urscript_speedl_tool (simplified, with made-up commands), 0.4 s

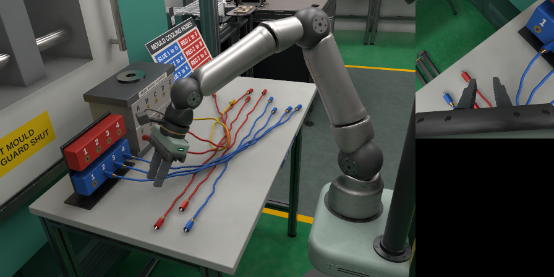R -174 563 752, -43 86 -26, -53 0 85, 29. Base. Camera 664, -4 52 85, 100 8 0

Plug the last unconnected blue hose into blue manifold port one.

speedl(in_tool([-0.052, -0.103, -0.006, 0.35, 0.00, -0.60]), a=5)
rq_move(188)
set_base([0.000, 0.000, 0.000])
